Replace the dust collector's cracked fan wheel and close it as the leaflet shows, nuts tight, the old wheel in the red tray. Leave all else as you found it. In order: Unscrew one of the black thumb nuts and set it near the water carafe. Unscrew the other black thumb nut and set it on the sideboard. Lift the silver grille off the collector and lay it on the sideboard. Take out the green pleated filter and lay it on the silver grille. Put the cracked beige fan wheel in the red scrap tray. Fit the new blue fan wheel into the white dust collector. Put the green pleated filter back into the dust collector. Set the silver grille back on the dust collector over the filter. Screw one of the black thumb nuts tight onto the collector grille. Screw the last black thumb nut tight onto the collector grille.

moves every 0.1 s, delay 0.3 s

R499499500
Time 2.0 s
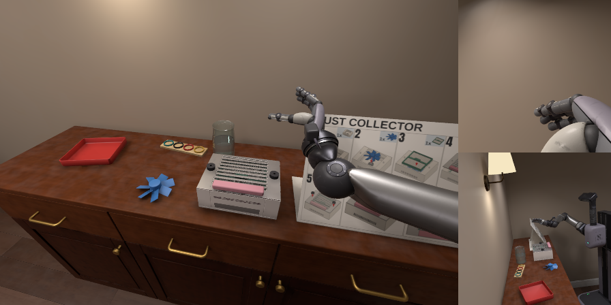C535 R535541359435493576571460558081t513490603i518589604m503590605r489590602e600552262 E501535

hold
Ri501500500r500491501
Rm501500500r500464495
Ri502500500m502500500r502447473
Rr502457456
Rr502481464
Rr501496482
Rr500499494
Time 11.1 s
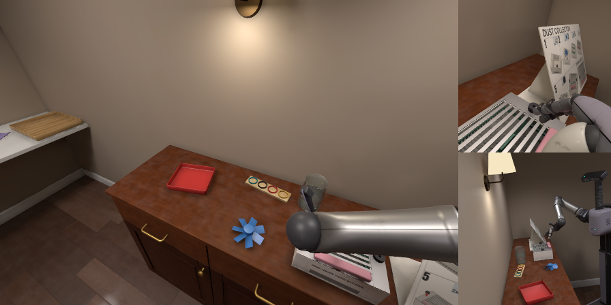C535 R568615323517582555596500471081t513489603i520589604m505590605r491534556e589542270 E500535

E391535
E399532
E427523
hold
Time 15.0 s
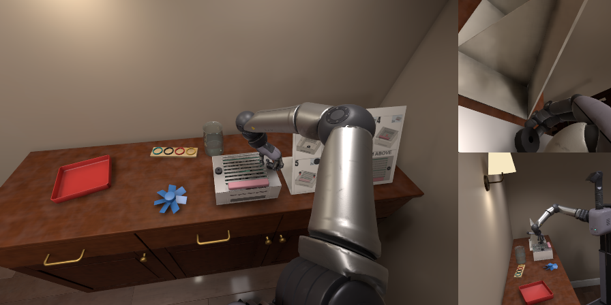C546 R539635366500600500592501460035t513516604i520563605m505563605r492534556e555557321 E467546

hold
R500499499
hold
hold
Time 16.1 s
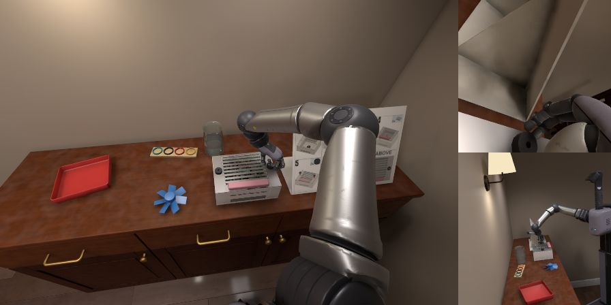C546 R540634365500600500592500460029t513518604i520560605m505560605r492534556e557557320 E467546

R499499499500499500500t500499500i500499500m500495500
R499499499500495500500t500506498i500498499m500498499r500500499
R499499499500476500500t501514496i499495498m500496498r500500497
R499499499500455500500t501516496i499493498m500495498
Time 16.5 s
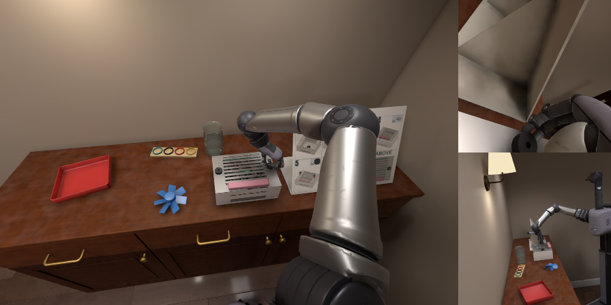C546 R540634365500600500592500461022t513521605i520555606m505555605r492534556e557556320 E467546

R500499499500439500500m500495498
R500498499500434500500t501515496i499492498m500494498r500500498
R500499499501436500500t501516495m500493497r500500498
R500499499501440500500r500500498
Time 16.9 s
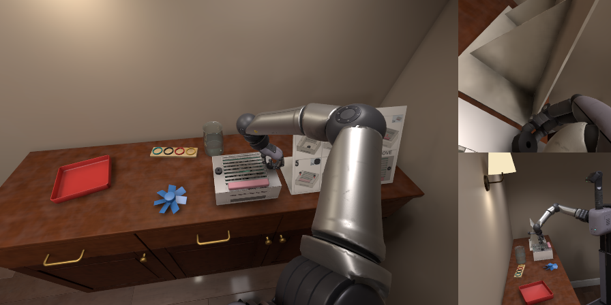C546 R540634365500600500600500493020t513523604i520555605m505555605r492534553e563555317 E467546

R498499499501442500500r500500498e537502469
R498499499500444499500m500495498r500500498e512469473
R498499500500444499500e484439479
R499499500500441499500m500494498r500501498e469432482
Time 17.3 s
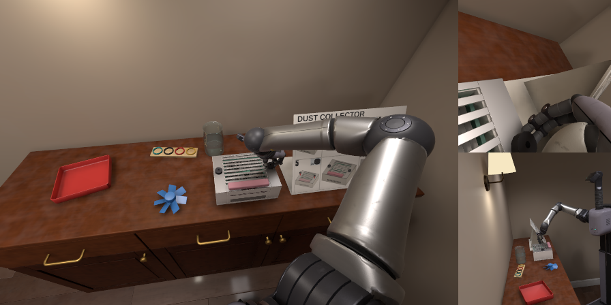C546 R540634365500600500576500564019t514522604i520554605m505554605r492534551e578557307 E467546

R500498499500442500500e468447487
R500498498499459501500
R500499498499480501500
Rt500515496i499491497m499493497r500501499
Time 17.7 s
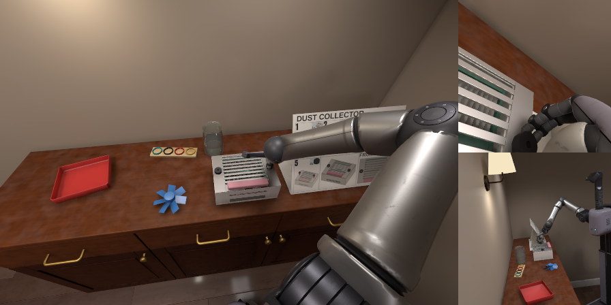C546 R539634366501600501526499597019t513523604i520555605m505554605r492534549e573542302 E467546

R499499499500499500500
hold
hold
R499498499500501500500t500511497i499493498m500495498
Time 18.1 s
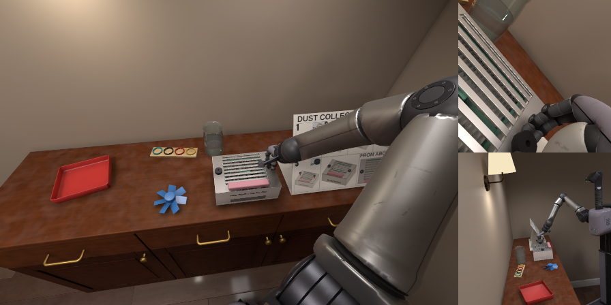C546 R540634365500600500490500599019t514523604i520555605m505555605r492535547e569534299 E467546

R499498500500503500500t500503500i500498500m500499500e493496501
R499498499500506500500t500499500i500501500m500501500e490495503
R499498499500512500500t500498500i500502500m500502500e485493505
R499498499500530500500t500497500i500504500m500504500e463486511
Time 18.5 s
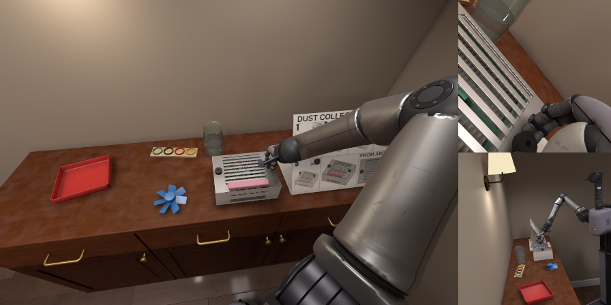C546 R540634365500600500490500599019t513523604i520555605m505554605r492536547e569534300 E467546

R499499500500548500500t500496500i500505500m500505500e442484518
R498499500501562500500t500496500i500505500m500505500r500499504
R498500501501566499500r500498505
R499500499500568500500m501502500r500498506
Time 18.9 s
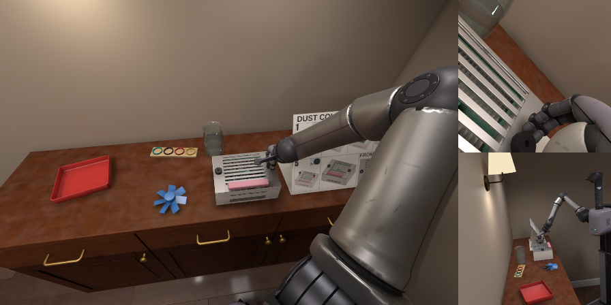C546 R540634365500600500505500600025t513520604i520558605m505557605r492536547e563532301 E467546

R499500498500567500500r500499505e476519521
R499500497500568501500
R499500497499568500500
R499500498499568500500
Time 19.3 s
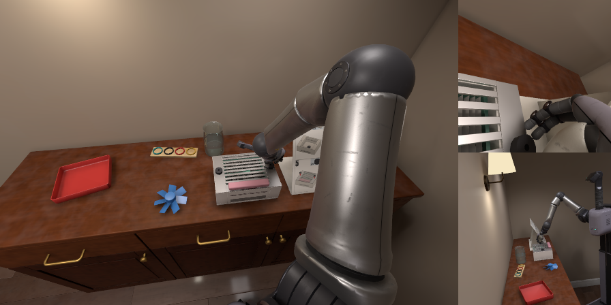C546 R540634366500600501580499560033t513517604i520563605m505562605r492534553e541531310 E467546

R498500498499567500500
R499500498500567501500
R499499498500567501500
R499499498500567501500e518536514
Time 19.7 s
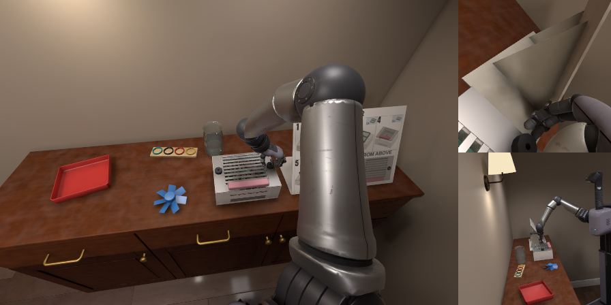C546 R540634365501600500598500482034t513516604i520563605m506562605r492534555e537542318 E467546

R499499499500564500500e527535509
R501499499500545500500
hold
R500498498500506500500
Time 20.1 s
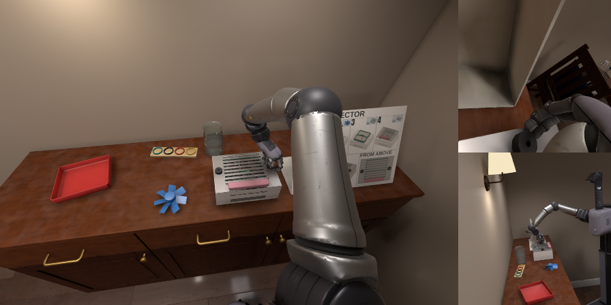C546 R539634365500600500563500422034t513516604i520563605m506562605r492534555e539550322 E467546

hold
R499499499
hold
hold
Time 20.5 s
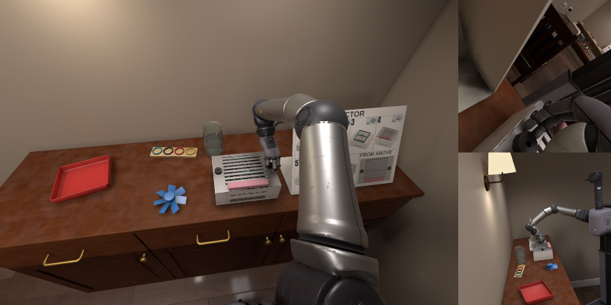C546 R539634365500600500527500404034t513516604i520563605m506562605r492534555e544556323 E467546

Rt500504500i500495500m500496500
R499499498t500505500m500495500
Ri500494500m500495500
R499499499500499500500t499504500i500494500m500495500
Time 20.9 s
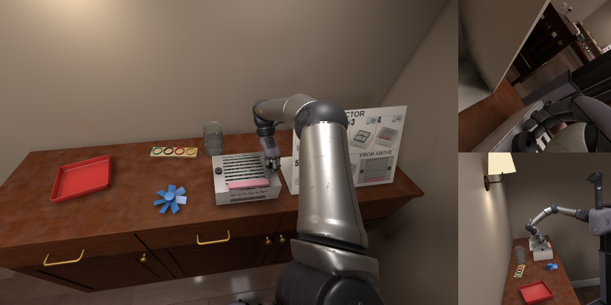C546 R539634365500600500528500404034t513516604i520563605m506562605r492534555e545557323 E467546

R500499499t499504500i500494500m500495500
Rt500504500i499499500m499500500
R499499499500499500500t500504499i499497499m500498499
R499500499500495500500t501510497i499494498m500495498r500501498
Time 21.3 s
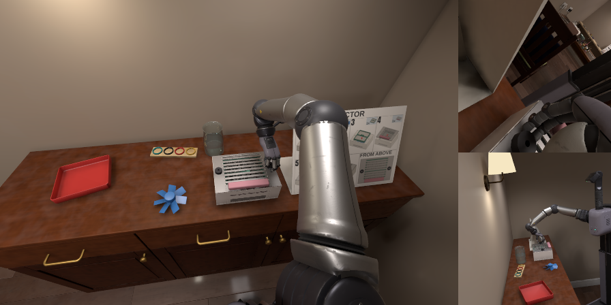C546 R539634365500600500528500404022t513522605i521556606m506557605r492534555e545556324 E467546

R499500499500476500500t501516495i499490497m500491497r500500497
R499499499500454500500
R499499499500438500500t501516495i498490497m499491497r500500498
R500499499500432500500r500500498
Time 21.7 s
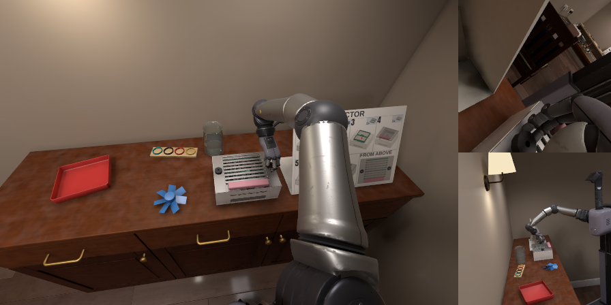C546 R539634365500600500532500405020t513523604i520555606m506556605r492534554e544556323 E467546

R500499499500430500500r500500498
R500498499500430500500t500516495m500492497r500500498
R499498499500431500500e517472480
R499499499500431500500r500500498
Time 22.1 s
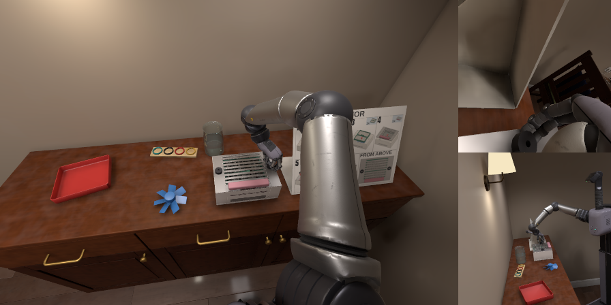C546 R540634365500600500586500450019t514523604i520554605m505555605r492534551e545547320 E467546

R499499499501431500500
R499499499501431500500
R499499500500431500500t499517495r500501499
R499499500500431500500e516481475
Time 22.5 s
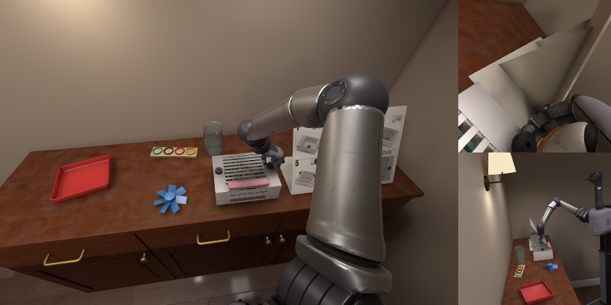C546 R540634365500600500598500521019t514523604i520554605m505555605r492534549e549540314 E467546

R499498500500431500500e505480479
R499498499500434499500i499492498r500501499
R499499498500454499500
R500499499500476500500
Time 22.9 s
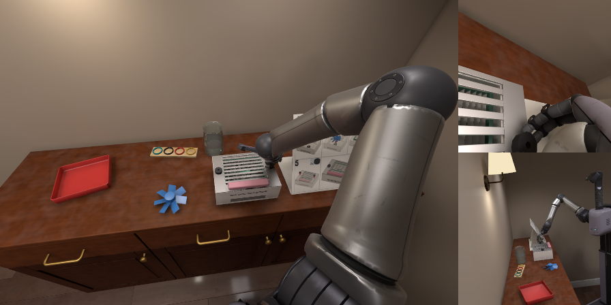C546 R539634366500600500549500587019t513523604i519553605m505554605r492535548e559534306 E467546

R500499499
hold
hold
hold
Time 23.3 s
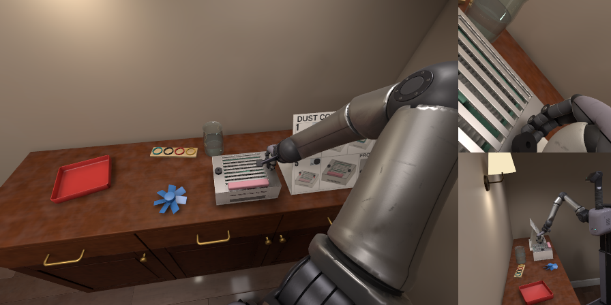C546 R539634365500600500489500599019t512523604i520554606m505555605r492536547e563531301 E467546

hold
hold
R500499500
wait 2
R500499500500501500500t500509498i500496499m500496499
R500499500500503500500t500501500i499500500m500499500
R500499500500506500500t500499500i500502500m500502500
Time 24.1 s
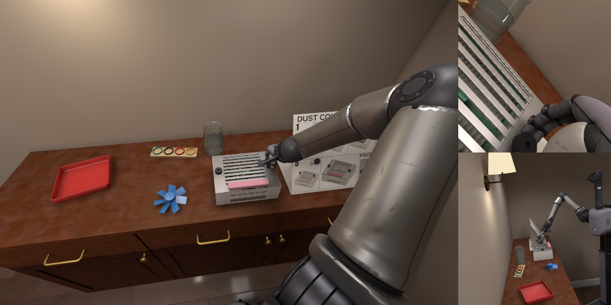C546 R539634365500600500489500599019t512523604i520554606m505555605r492536547e564531301 E467546

R500499499500512500500t500498500i500503500m500503500
R500499499500529500500t500497500i500504500m500504500
R499499499500548500500t500494500i500508500m500506500r500499502
R498499500500562499500t500495500i500506500r500499504e445494519
